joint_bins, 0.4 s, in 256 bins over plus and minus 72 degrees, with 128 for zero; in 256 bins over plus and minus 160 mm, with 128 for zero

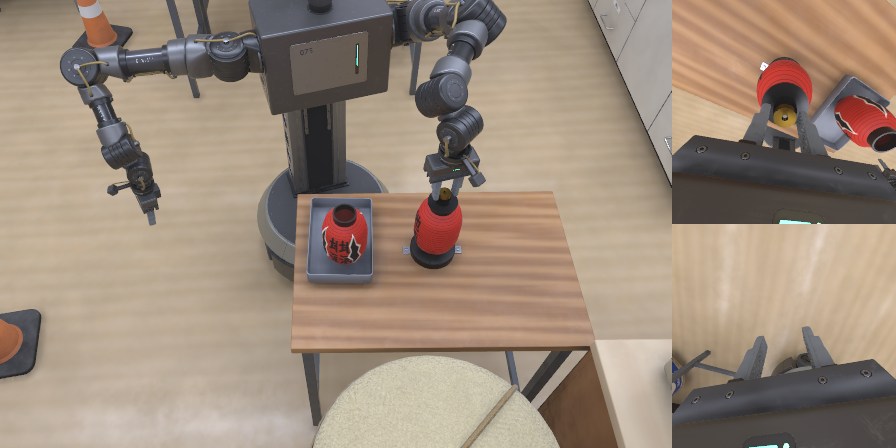R joints 79 105 -128 117 -42 -25 -11, 161 -607 610, 3 -14 -99, -97 -25 0, 50. L joints 127 5 -128 69 -72 47 -33, 610 146 989, 0 0 -100, -2 -100 0, 38. Torso joints 579. Base. Camera 1347 -316 2032, -56 15 -81, 28 96 -1

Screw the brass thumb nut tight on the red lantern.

128 128 128 128 128 128 128 117 128 128 129 127 127 128 212 88 128 128 128 128
